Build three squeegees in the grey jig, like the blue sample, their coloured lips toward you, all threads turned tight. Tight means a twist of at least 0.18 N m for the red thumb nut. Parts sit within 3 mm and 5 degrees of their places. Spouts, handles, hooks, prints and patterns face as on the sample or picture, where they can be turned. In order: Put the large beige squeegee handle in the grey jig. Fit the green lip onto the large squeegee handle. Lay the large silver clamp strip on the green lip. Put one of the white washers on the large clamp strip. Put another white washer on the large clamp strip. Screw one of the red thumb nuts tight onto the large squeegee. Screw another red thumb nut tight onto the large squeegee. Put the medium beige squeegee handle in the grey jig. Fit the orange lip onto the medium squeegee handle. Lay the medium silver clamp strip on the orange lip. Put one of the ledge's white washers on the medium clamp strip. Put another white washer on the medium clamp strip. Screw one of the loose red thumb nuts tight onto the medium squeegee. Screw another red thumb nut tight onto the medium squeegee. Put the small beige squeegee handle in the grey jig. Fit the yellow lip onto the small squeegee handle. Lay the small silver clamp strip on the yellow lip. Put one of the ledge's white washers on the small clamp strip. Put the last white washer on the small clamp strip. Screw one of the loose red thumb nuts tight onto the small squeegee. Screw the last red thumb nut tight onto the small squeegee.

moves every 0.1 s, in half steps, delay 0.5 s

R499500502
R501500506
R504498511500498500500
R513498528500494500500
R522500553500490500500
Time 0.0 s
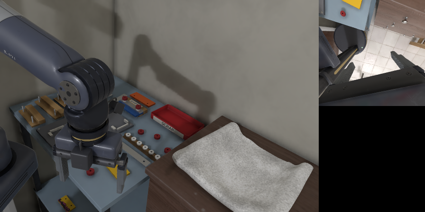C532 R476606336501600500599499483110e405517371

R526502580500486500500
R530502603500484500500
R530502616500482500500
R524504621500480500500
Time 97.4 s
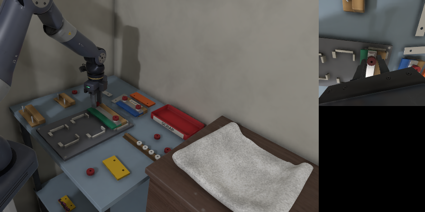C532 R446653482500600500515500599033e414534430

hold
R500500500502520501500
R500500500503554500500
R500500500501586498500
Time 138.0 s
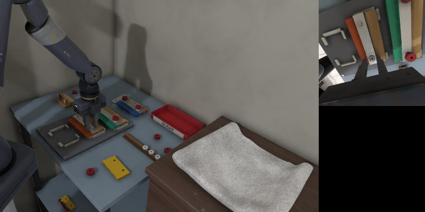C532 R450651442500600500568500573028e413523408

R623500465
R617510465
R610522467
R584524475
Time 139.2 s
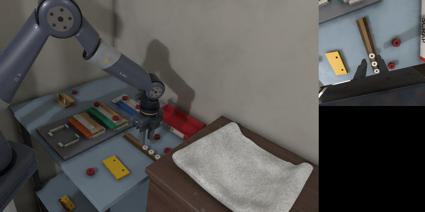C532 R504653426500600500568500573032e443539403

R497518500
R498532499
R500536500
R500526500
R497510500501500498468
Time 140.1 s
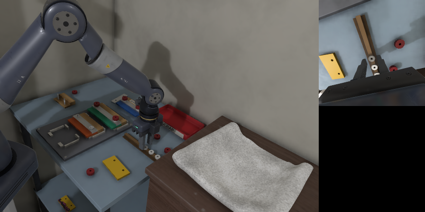C532 R504660426500600500568500573032e446543405

hold
R500494500
R500486500
R490470503
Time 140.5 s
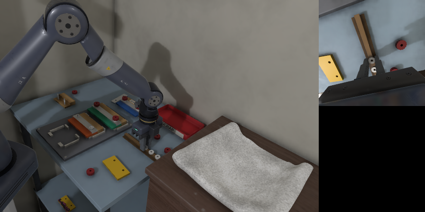C532 R504661426500600501568499573019e446543405

R477450510
R454440520
R427446531
R405462542
R396482548
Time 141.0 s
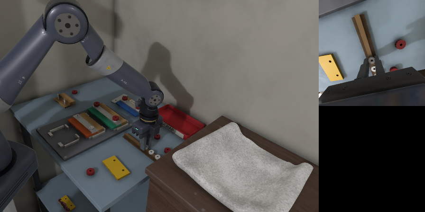C532 R504659426500600501568499573019e445541404

R390496548
R390500548
R390500548
R394498546
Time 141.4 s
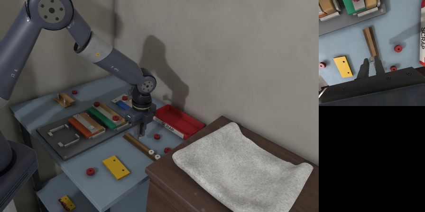C532 R492647432501600501568499573019e432532405

R393500548
R393502548
R400504546
R409510540
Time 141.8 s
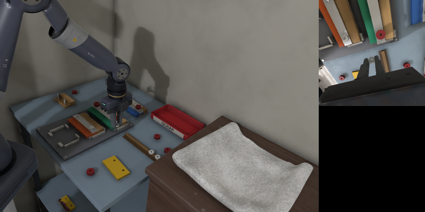C532 R468646443501600500568499573019e419526409

R431510532
R459506519
R483502509
hold
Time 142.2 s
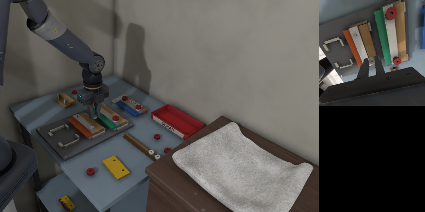C532 R445647453501600500568499573019e408523412

hold
hold
R498502499
R498506499
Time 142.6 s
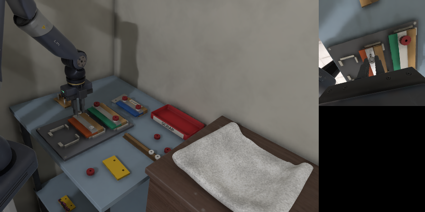C532 R432648459500600501568499573019e404523415

R498512499
R501516498
R501518498
R500518497
R498514499
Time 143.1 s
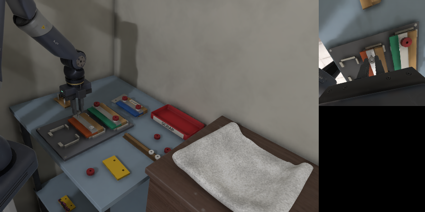C532 R431649459500600501568499573019e405523415

R500510500
hold
hold
hold
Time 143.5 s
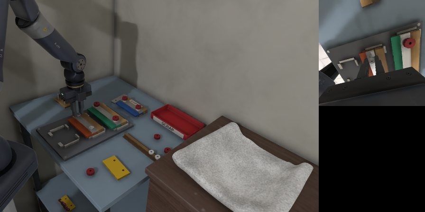C532 R432653459500600501568500573019e406525418

R500500497500500500510
R500500497500500500509
hold
R500498500
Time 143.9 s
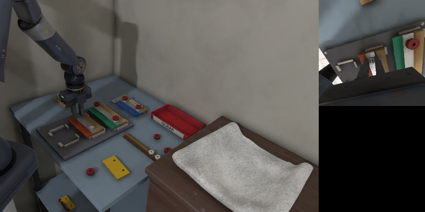C532 R432654459500600501568499573019e407525419

R500494500
R500484500
R504474488
R511470470
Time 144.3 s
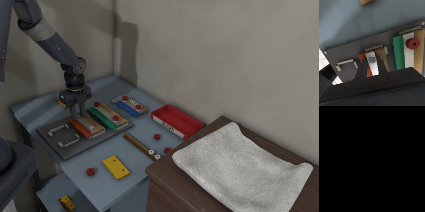C532 R431655459500600501568500573028e407525419

R524476445500500500510
R538488417
R544496397
R546500388
R546500384
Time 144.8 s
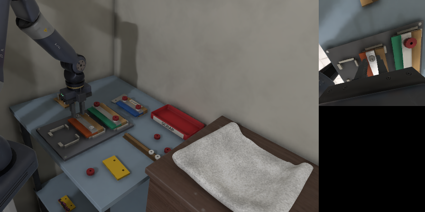C532 R432651458500600501568499573028e405523414

R548500385
R548500385
R548502388
R546510391
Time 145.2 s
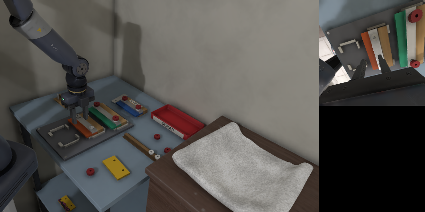C532 R440648439500600501568499573038e407520403

R544522397
R535524421
R520514452
R510504477
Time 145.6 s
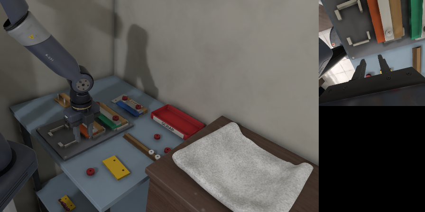C532 R451648414500600501568499573038e410519393

hold
R501500498
hold
hold
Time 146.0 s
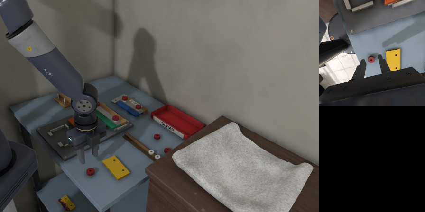C532 R459652395500600501568499573038e417521387

R500504500
R500510500
R499522502
R499534502
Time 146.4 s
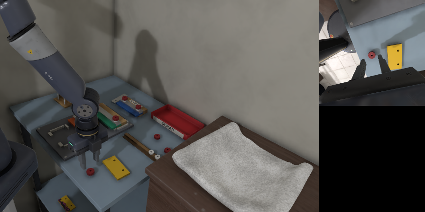C532 R460653393500600501568499573038e418521386

R500538500
R500536500
R500526500
R500514500500500500462
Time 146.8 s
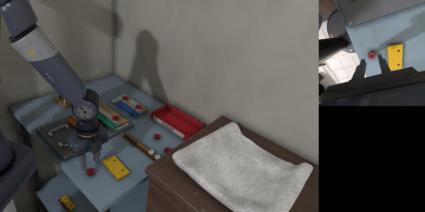C532 R460655393500600500568499573038e420522387

hold
hold
hold
hold
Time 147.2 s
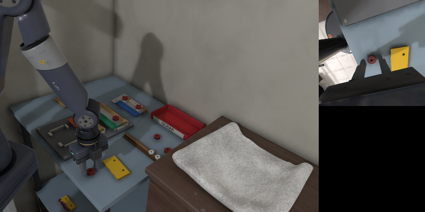C532 R460663393500600500568500573038e428526388

R498494499
R499484502
R497460513500490500500
R495440529500478500500
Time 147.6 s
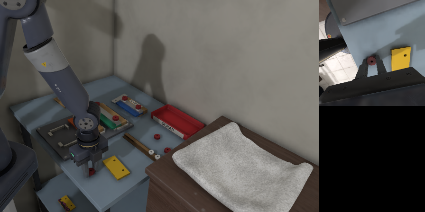C532 R460663393500600500568500573025e429526388

R487434558500456500500
R480440583500436500500
R479460601500422500500
R478480608502416501500
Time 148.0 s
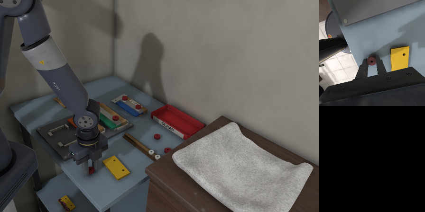C532 R460659394500600500566500575024e424524388

R476494614502412501500
R477502612502414501500
R479510601502422501500
R483514586502432501500
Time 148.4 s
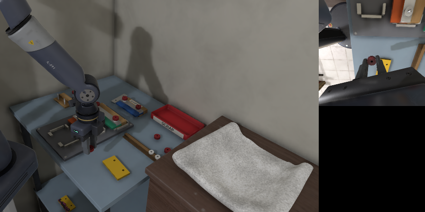C532 R456647410501600500529500596024e411519392

R488510557502456501500
R494504531503476500500
hold
R500500503500498500500
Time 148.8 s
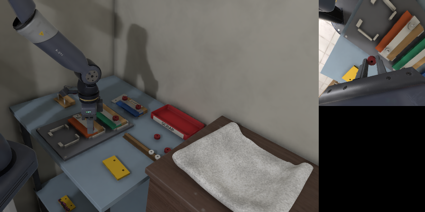C532 R451646434500600500467500594024e410521402

hold
hold
R500502497
R501506498
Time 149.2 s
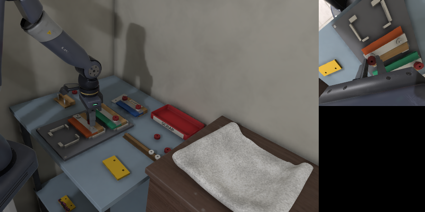C532 R449648442500600501446500584024e411522407

R500510500
R500512500
R498514499
R500514497
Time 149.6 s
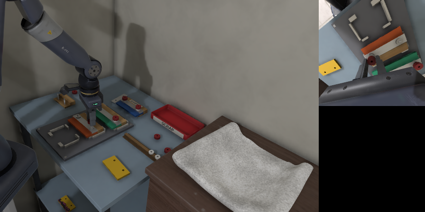C532 R449648442500600500446500584024e411522407

R500510500
R500508500500504500500
R500504500500528500500
R500504500500558500500
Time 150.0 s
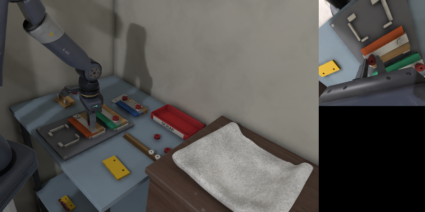C532 R449651442500600500446500584024e413523409

R500504500500586500500
R500504500500604500500
R498504499500612500500
R498504499500612500500
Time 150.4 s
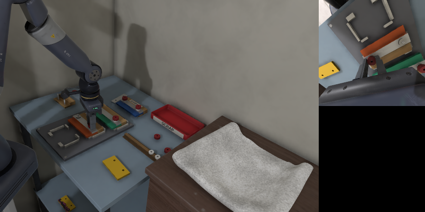C532 R449652442500600500453500588024e414524409

R498504499500612500500
R498504499500614500500
R500504500500612500500
R500504500500614500500
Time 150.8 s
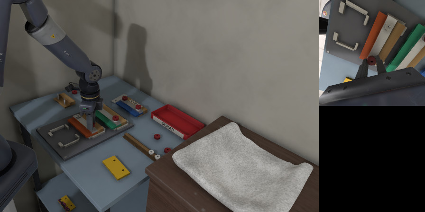C532 R449652442500600501523499597024e414524409

R500504500500612500500
R500504500500614500500
R500504500500612500500
R500504500500612500500
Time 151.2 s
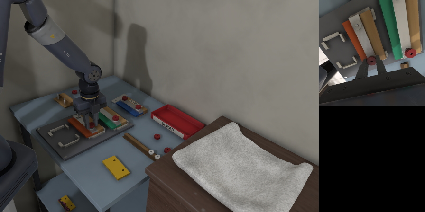C532 R449652442500600501587499549024e414524409

R499504502500614500500
R499504502500612500500
R499504502500614500500
R500504500500612500500
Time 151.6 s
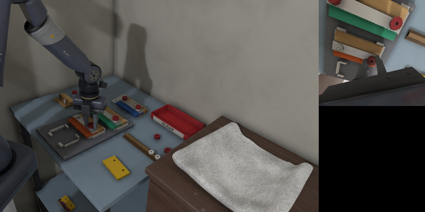C532 R449652442500600501595500469024e414524409

R500504500500614500500
R500502500500612500500
R500502500500612500500
R500502500502612501500
